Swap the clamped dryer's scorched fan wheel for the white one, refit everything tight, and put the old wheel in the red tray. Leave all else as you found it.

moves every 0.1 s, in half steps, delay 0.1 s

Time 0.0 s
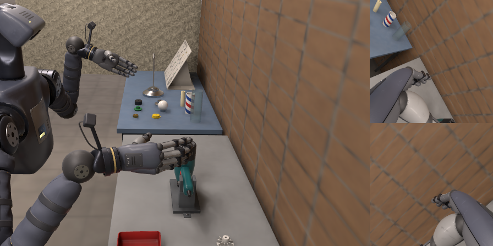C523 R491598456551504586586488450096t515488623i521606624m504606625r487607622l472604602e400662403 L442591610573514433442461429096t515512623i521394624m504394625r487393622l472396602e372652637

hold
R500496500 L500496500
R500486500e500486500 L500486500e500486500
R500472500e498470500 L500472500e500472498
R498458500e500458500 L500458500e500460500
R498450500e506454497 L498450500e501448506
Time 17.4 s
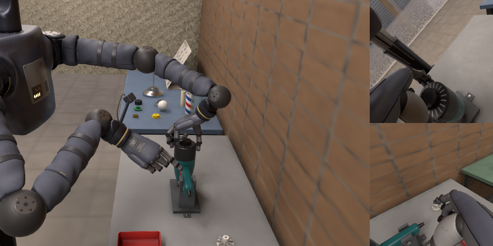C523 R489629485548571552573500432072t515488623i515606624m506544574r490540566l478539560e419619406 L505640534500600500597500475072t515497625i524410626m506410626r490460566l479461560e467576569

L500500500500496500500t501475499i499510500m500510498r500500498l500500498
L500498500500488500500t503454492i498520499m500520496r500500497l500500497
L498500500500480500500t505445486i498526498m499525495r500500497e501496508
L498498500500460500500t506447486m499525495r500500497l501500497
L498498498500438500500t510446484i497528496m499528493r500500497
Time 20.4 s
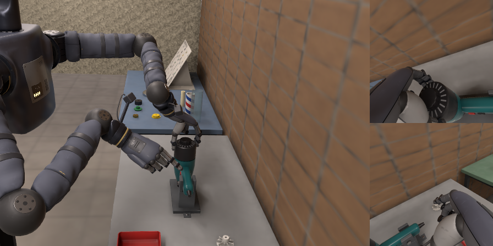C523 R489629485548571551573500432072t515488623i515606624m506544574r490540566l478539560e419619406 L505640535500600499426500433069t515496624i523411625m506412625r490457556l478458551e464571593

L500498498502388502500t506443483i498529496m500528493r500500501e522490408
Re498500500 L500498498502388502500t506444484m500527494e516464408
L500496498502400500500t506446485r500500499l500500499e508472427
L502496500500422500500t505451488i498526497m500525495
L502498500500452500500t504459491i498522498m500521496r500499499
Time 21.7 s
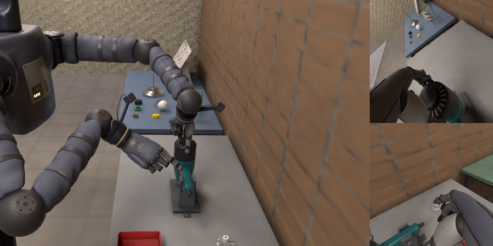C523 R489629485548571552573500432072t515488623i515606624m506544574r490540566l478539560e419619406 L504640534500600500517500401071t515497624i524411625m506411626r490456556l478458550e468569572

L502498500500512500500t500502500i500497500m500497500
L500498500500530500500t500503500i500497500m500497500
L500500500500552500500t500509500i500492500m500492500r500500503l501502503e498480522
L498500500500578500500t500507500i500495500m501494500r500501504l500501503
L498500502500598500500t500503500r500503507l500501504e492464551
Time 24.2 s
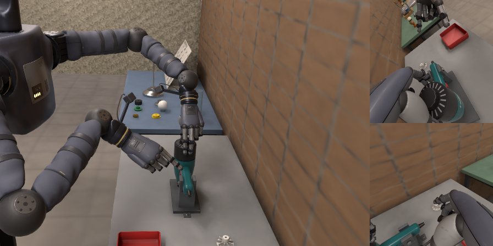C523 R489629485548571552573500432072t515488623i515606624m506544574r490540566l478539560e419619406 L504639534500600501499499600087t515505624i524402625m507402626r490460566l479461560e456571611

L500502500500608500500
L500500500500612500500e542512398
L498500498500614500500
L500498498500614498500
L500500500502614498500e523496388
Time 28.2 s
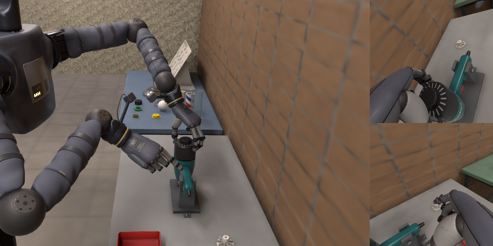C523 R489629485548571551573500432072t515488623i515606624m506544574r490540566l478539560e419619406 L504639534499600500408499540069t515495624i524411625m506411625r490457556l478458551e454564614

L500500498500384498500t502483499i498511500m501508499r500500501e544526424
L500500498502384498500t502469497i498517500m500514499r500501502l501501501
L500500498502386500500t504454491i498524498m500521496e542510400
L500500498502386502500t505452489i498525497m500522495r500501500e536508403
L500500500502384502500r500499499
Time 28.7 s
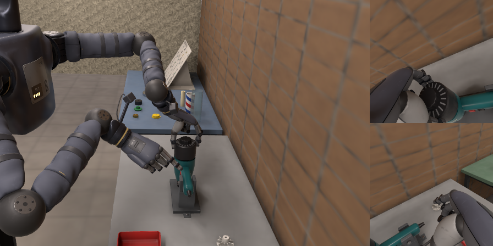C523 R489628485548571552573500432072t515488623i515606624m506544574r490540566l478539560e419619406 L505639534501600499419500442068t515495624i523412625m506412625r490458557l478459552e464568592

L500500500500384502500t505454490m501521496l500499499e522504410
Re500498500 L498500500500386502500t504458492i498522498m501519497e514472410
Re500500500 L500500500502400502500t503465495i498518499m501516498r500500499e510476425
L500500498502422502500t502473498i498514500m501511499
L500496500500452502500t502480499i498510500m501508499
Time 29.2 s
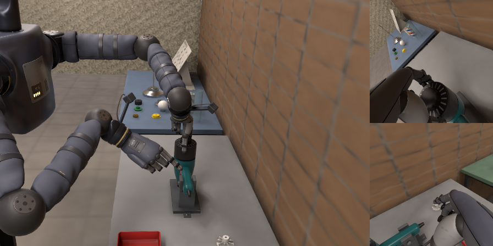C523 R489629485548571551573500432072t515488623i515606624m506544574r490540566l478539560e419619406 L505639534501600500502500400068t516495625i523412625m506412625r490457556l478458551e468567573

L500494500500480502500t501484499i499509500m501507499
L498494500t501478499i499512500m501509499
L498496498500500500500t502464495i498519499m500516498r500500501l501501501
Lt504449487i498528497m500524495
Lt504447485i497529496m500526494
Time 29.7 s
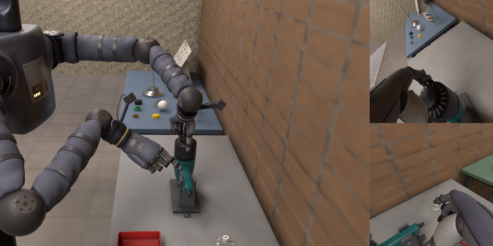C523 R489629485548571552573500432072t515488623i515606624m506544574r490540566l478539560e419619406 L505638534500600500517500401068t516495625i524411625m506412625r490457556l478459551e468568572

Rt500502500i500499500 Lt503449486m500524494r500500499l500499500
Rt500505501i500496501 L500480502t502456490i497525497m501521496e500476498
Rt500506501i500495501 L498452500t502463493i498521498m501518497e497442494
Rt500506502i500493502 L497428508500504500500t501471496i498516499m501514498l500500499e493424507
Rt500512502i500487502m500500498r500500498l501500498 L492420523500512500500t500479498i498512500m501509499e488420523
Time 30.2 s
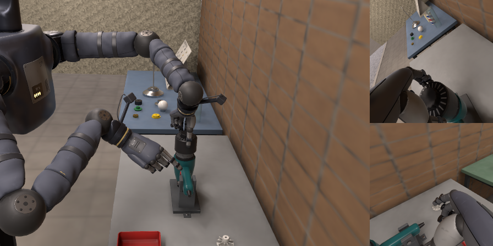C523 R489629485548571552573500432063t515494624i515600625m506544574r490540566l478539560e419619406 L504629535500600500516500401068t516495624i523411625m506412625r490457556l478458551e467558573

Rt500503500i500497500m500500499r499500500l501500500 L488442547500522500500t499484499i499509500m501507499e482426548
Rt500508501i500492501m500500499r500500499l500500499 L482476568500532500500t499488500i499507500m502505500e478446572
R504500522t500495499i500504499 L479500580500536502500i499508500e475468586
R510502549498502502500t500497499m500500501r500500501l500500501 L479506582500538502500t501479499i498511500m501509499r500500501l501500501
R517504579496502504500r500500501l501500501e555516578 L479506580500538500500t502470497i498516499m500513498
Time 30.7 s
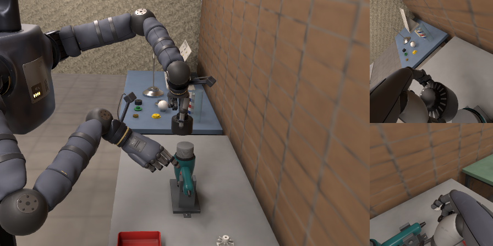C523 R490629490548571551573500432056t515498625i515595626m506544573r490540565l478539559e422621411 L500622552500600500488500401070t515496624i524411625m507412625r490457556l478458551e461545591

R522506598496500504500e562512597 L479508580500538500500t502469497
R523506608494500504500e559510607 L479510578500538500500r500500499e458506594
R521506609494502504500e552506612 L478510576500538500500e452510592
R520504599496502504500e541498601 L480514570502538500500
R517504583496500504500e531494584 L481520562502538500500e448520579
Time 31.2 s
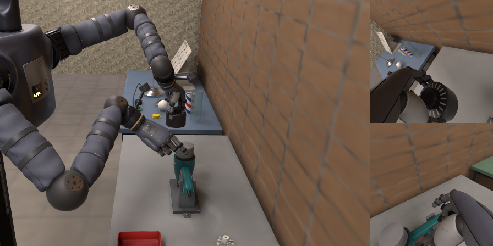C523 R496631517546575548572500431058t515497624i515596625m506544574r490540566l479539560e437623438 L494625572500600500454500411069t515495624i524412625m506412625r490457556l478458551e449546615

R511504563e519494563 L484530554500538500500e446544579
R510502543e512496545 L486538547500538500500e446558575
R506502524e506496526 L489544539500538500500e449556563
R501500508500500500500 L491550531500538500500e452550550
L492558523500538500500e457548540
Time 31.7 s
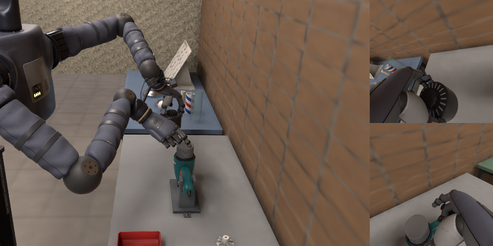C523 R498631527545576547572500431058t515497624i515596625m506544574r490540566l479539560e440621449 L491636584500600500426500433069t515495624i524412625m506412625r490457556l478458551e435559633

R500500498 L495566514500538500500e465546531
L499574508500538500500e476542520
L500578504500538498500e481542516
Re498502500 L500584502500536498500e487542509
L500586500500536500500e494538503
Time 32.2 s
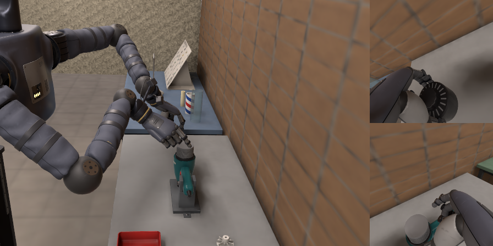C523 R498631527544576547572500431058t515497624i515596625m506544574r490540566l479539560e440622449 L490656586500600500407500463069t515495624i524412625m506412625r490457556l478458551e429570638

L500580500500532500500e498532500
L500568498500524500500e498532500
L500552498498516498500
L500536500498508498500
L500518500
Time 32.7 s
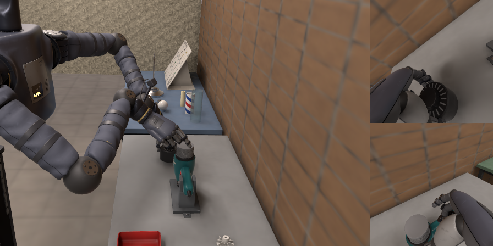C523 R498631527544576547572500431058t515497624i515596625m506544574r490540566l479539560e439622449 L490672586500600500402500483069t515495624i524412625m506412625r490457556l478458551e429578638

L500506498500500500500
hold
R500500500 Lt503470497
Lt503473498i498514500m500512499
R509514509 Lt501488500i499506500m500505500
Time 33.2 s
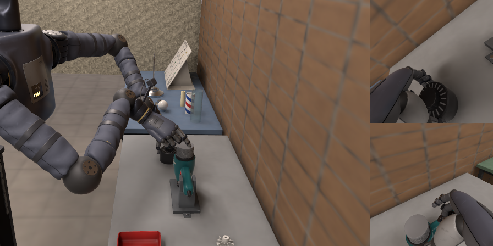C523 R498631527545576547572500431058t515497624i515596625m506544574r490540566l479539560e439622449 L490673586500600500401500483069t516496624i524412625m506412625r490457556l478458551e429578637

R520534520 L498502502500498500500t499500500i500499500m500499500
R524542524 Lt499502500i500498500m500498500
R522538522 L500502502500500500500t499503500i500497500m500497500
R517528517e503498516 Lt500503500i500497500m500496500
R513520513 Lt500508500i500492500m500491500r500502502l500501501
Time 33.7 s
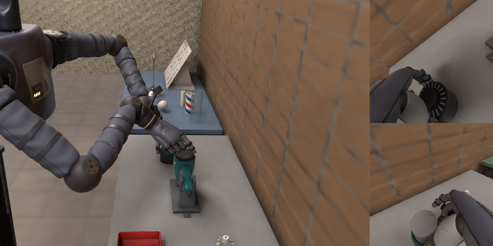C523 R503640533544577547572500431058t515497624i515596625m506544574r490540566l479539560e439623453 L490673586500600500401500483076t515499624i524408625m506408625r490457556l478458551e429578638

R507512507 L500482498500502500500t500511500i500492501m500488500r500502506l500500503
L500460498500504500500i500494501m500491500r500500505l500501504
L500436500500510500500i500496500r500501503l501503504
L500420500500518500500r500500502l501502504
L500410500500524500500r500500502l501501504e458460526
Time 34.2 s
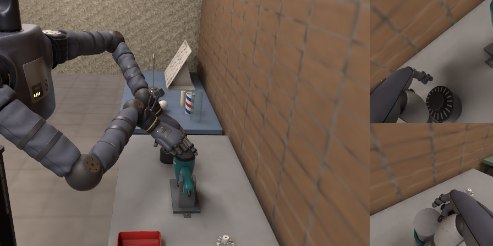C523 R504642533544576547572500431058t515497624i515596625m506544574r490540566l479539560e439623454 L490661586500600500400500490096t515510623i524398626m506397625r490460562l479461557e423573641

L500408500500530502500r500500502
L500408500500532502500r500500502
L500410500500532500500t500500501r500500502l500500501
Rm500499501 L500416500500530500500
L498428500500528500500r500501501
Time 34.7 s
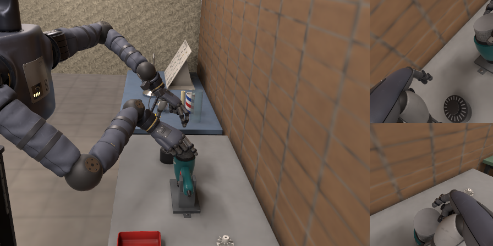C523 R504642533544576547572500431057t515497624i515596625m506544574r490540566l479539560e439623454 L490637586500600500402500518096t515510624i524397625m506397625r490459565l479461560e411567646

L500452500500518500500
L500482500500508500500
hold
Rm501501501
L500500500
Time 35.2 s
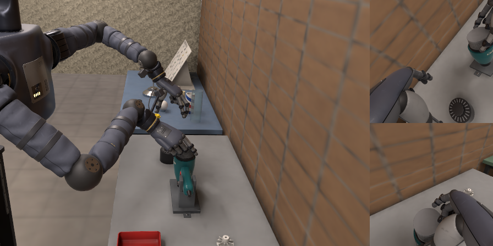C523 R504642533544576547572500431057t515497624i515596625m507543574r490540566l479539560e439623454 L490631586500600500403500526096t515510624i524397625m506397625r490460566l479461560e409566647

hold
Rt500506500i500494500m499500500 L500500500500508500500
Rt500512500i500488500 L500502500500534502500
Rt500512500i500488500 L500502500500556502500
Rt500511500i500488500 L502500500500568500500
Rt500506500i500498500 L502500500500570500500
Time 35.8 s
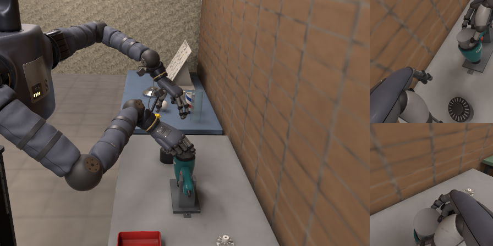C523 R504642533544576547572500431039t515509624i515584625m506543574r490540566l479539560e439623454 L490631586499600500415499552096t515510624i524397625m506397625r490460566l479461560e408567647

Ri500495500m500500499r500500499l500500499 L500498500500572500500
Rt500509499i500488499m500500497r500500497l500500497 L500498500500576500500
Rt501515498i501482498 L500500500500582498500
Rt501515498m500500497r500500497l501500497 L500500498498590498500e558492475
Rt501518498i502481497m500500497r500500497 L500500498498600500500
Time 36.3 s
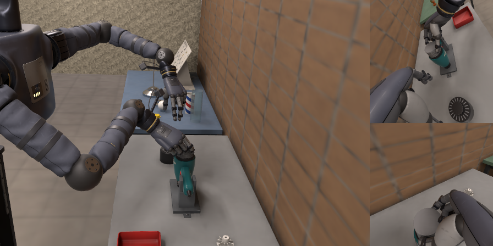C523 R504642533545576547572500431034t515513624i515581625m506543571r490540563l479539557e439623454 L490631587500600501468499595096t515510624i524397625m506397625r490460566l479461560e418566644

Rm500500497r500500497l501501498 L500498498500610500500
Rm500500497r500500497l500500498 L500500498500614500500e590498444
R500496500m501500497r500500497l500500498 L500500498500614500500
R500488500 L500500500502614500500e579496435
R500476500m500500497r500501498l500501498 L500500500502606500500
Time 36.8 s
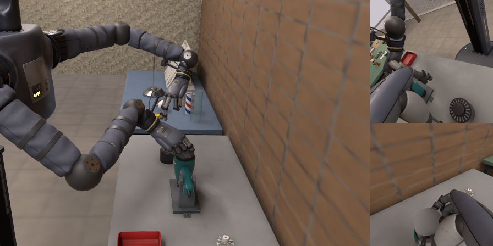C523 R504642533544577547572500431034t515512624i515580625m506543566r490540559l479540554e439623454 L490631586500600499563500578096t515510624i524397625m506397625r490460566l479461560e440565630

R500462500 L498500500502588500500e548494452
R498450500 L496500500502564500500
R496446498t503518498m500501498r499501499l500501499 L498498500502532500500
R498452500
R500474502
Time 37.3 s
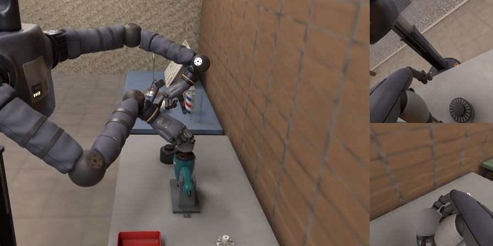C523 R504631533545576547572500431035t515512624i515580625m506544563r490541557l478541552e442619455 L490631586500600500595500530096t515510624i524397625m506397625r490460566l479461560e447564622

R500494500m500501500r500501499 L500502502500500500500
hold
hold
hold
R477500484e498504482 L508500471500512500500t500496501i500503500m500502500
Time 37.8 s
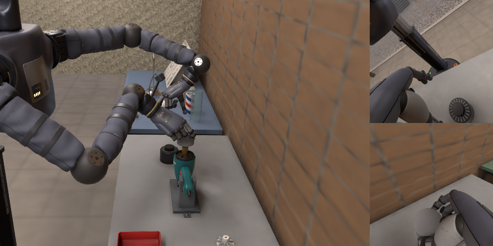C523 R504629533544576547572500431035t516512625i515580625m506545563r490542556l478541551e442619456 L490631586500600500595500530096t515510624i524397625m506397625r490460566l479461560e447564622

R453498466e491512465 L517500440500524500500t500487501i500511500m500511500
R431498448e480520452 L523500412502532500500t500487500i500512500m500512500
R416500437500502502500e471524446 L526498399502536500500t500493500i500502500m500505500
R410512437e465528443 L527500395500538500500t500497500i500502500m500502500l500500499
R417532443e457532441 L528500399500538498500t500499500i500503500m500503500l500499500
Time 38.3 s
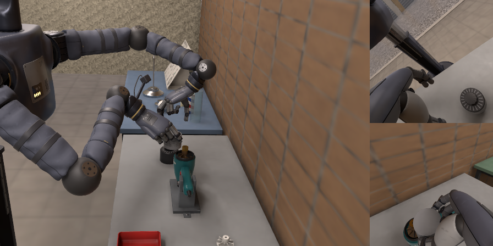C523 R488629522545576547572500430035t516512625i515580625m506545563r490542556l478541551e436624443 L495631567500600500600500505075t515497625i524407626m506407625r490460566l479461560e460565603

R434562455e449534444 L526502401500540498500t500494500i500503500m500503500l500500499
R451586468500502500500e446532450 L526502401500540500500t500488500i499504501m500505500r500499498l500500498
R472602480e451528462 L524502408500534500500t500501500i500499500m501500500r500500501l500500501
R489608491e458526475 L521500420500530500500i500500499m501500500l500500501
R498608498t500519497r500501499e463524487 L517500442500524498500m500499500
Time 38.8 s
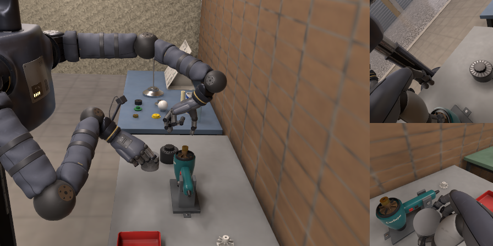C523 R475649513545576546571500430035t516512625i515580625m506545563r490542556l478541551e424632431 L502631542500600500596500471066t515491625i523411626m507411625r490460565l478461559e467567576

R498602502e467520495 L511500461500516498500
R498586502e476514498 L504500482
R498566500e482510502 L501500494500502500500
R500544498e488508501
R500530500e492506501
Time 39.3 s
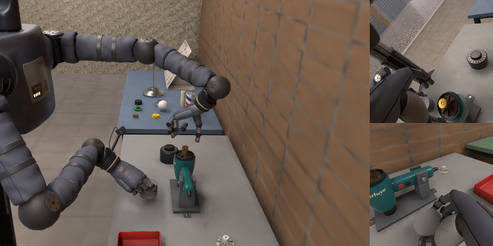C523 R475672513545576546571500430035t515512624i515580625m506545563r490543556l478541551e417636431 L504631534500600500592500462070t515496625i524411625m506410625r490460566l478461560e468568568

R500516500e496504502
Re500500502
hold
hold
Rt501513499i501486499 L500528502t500497500i500506501m500504500
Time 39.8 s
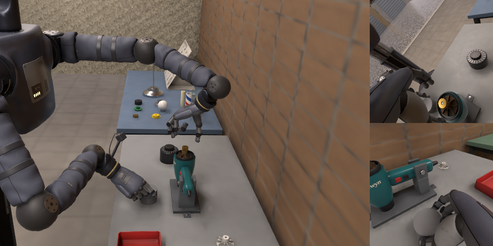C523 R475675513545577546571500430035t515512624i515580625m506545563r490543556l478541551e417636431 L504631534500600500592500462070t515496625i524411625m506410625r490460566l478461560e468567568

Rt500505500i500495500 L500552502t500490500i500514501m500512500
R500500500t500499500i500501500 L500554502t500489500i500513500m500512500
Rt500498500i500502500 L500538500t500490500i500511500m500512500
Rt500497500i500503500 L500518500t500491500i500513500m500512500
R498496498t500496500i500504500 Lt500491500i500512500m500513500
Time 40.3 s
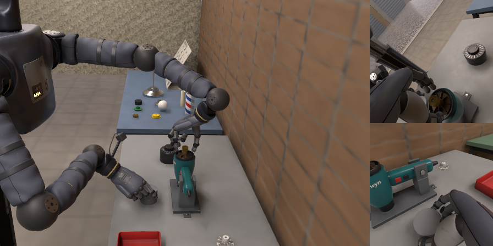C523 R475674513545577546571500430039t515510624i515583625m506545563r490543556l478541551e417636431 L505642535500600500592500462039t515482625i524429626m506427626r490460566l478461560e468574567

R493478493t500489500i500511500m500499505r500498504l500499502 L500500500t500490500i500512500m500513500
R487454485502500498500t500488500i500512500m500498507r500499504l500498505 Lt500488500m500506500
R484432471504500496500i500509500m500498508r500498507l500499504e501484464 Lt500494499i500502499
R483420461506498496500m500500506e502478452 Lt501492497i499505498m500505497r500499499l501500499
R488418451506498496500r500500503l501500502e499472446 Lt502482493i498510496m499511495r500500497l501500497e500492500
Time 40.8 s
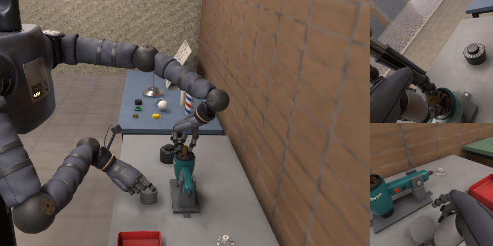C523 R472661507546574548572500430058t515497624i515597626m506543572r490540563l478540556e417633423 L505642535500600500592500462016t515470624i524441625m506438625r490460566l479461559e468574567

R493422446506500496500m500500502r500500502e495470444 Lt503471488i497516494m499516492
R496434450504500496500r500500502l500500502e496470448 Lt503470487m499516493r500500497l501500497
R498450458502498496500m500500501r500500502l500500502e494472456 Lt503470487i497516493m499517492r500500497
R501464468502498498500e495478466 Ll500500498
R502474478502500498500r500500501e496484476 L498498500498498500500m500516493r499500497l500500498
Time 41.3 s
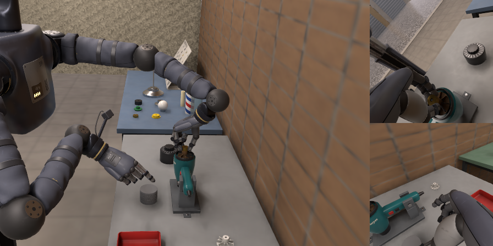C523 R471645495548571551572500431059t515496624i515597626m506543574r490541566l478540559e416626411 L505642535500600500592500462011t515468623i522443625m504442624r491460562l479461555e468573567

R499488488l500499501 L498496498i498517493l500500498
R500496496 L498498498500496500500m502514493r500500497l500499498
L498498498500494500500t503472488i498515494m502513493r500499497l500499498
L500498498500488500500t502475490i498514495m501512494
L500498500500472500500t501478492i498512496m500511495l500499499
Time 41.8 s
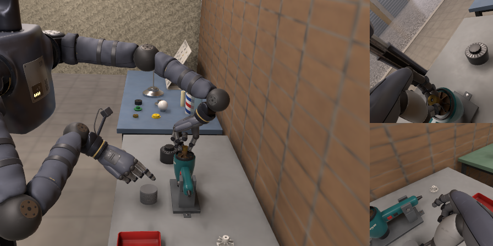C523 R471644494549571551572500431059t515496624i515597626m506544574r490540566l478539560e415625409 L505642535500600500594500467012t515469624i523443625m506441625r490460557l479460552e468574567

L500498500500452500500t501481493i498511496m499510495r500499499l500499499
L500498500500424500500t501484495i498509497m499509496
L500498498500400498500t503487496i499507497m499508496r500498499l500499499e496502573
L500498496500390498500t506489497i499506498
L500498496498388500500t510489497i499504498e481494608
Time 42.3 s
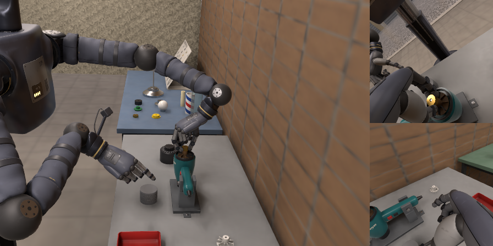C523 R471644494549571551572500431059t515496624i515597626m506544574r490540566l478539560e415625409 L504642536500600501593499537011t510468623i524446624m506438626r490458556l478458551e466575582

L501498494498388500500t509485496i498505498m500514495
L503498492498386498500t507477492i498506497m499519492e465484611
L507498493500386496500t502476490i498509496m498522489e457474606
L508498495498388498500e457468590
L510496495498398498500i498506498m501523489e463462565
